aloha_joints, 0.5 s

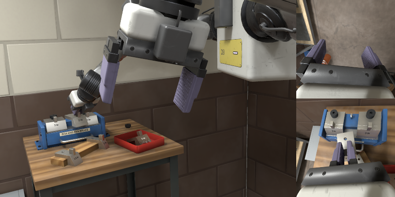R joints 88 29 -116 99 -140 95 129, 593 -234 151, 52 -60 -61, -76 -66 0, 12. L joints -34 72 54 132 91 -95 135, 327 452 310, 28 -16 -95, -93 -30 -23, 94. Torso joints 593. Base. Camera 327 812 371, 0 -98 -18, -100 1 -5
[-0.591, 1.252, 0.937, 2.304, 1.584, -1.651, 2.363, 1.00, 1.535, 0.514, -2.026, 1.719, -2.442, 1.657, 2.247, 0.12, 0.593, 0.000, 0.000, 0.000]

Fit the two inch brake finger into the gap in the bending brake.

[-0.591, 1.254, 0.936, 2.303, 1.584, -1.649, 2.364, 1.00, 1.538, 0.554, -1.972, 1.479, -2.359, 1.653, 2.183, 0.00, 0.593, 0.000, 0.000, 0.000]
